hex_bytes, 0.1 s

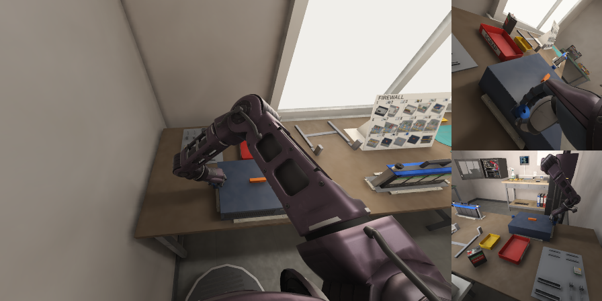R -41 562 329, 0 100 0, 95 0 30, 21, tips 12 21 104, 21 54 106, 6 54 105, -8 34 56, -18 33 50. Base. Head -12 48. Camera 666, 0 74 67, 100 0 0

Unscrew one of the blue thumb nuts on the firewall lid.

8018058027FC80D7C8EF580684D7EE7F68067F1800800800800800800800800800800800800800800
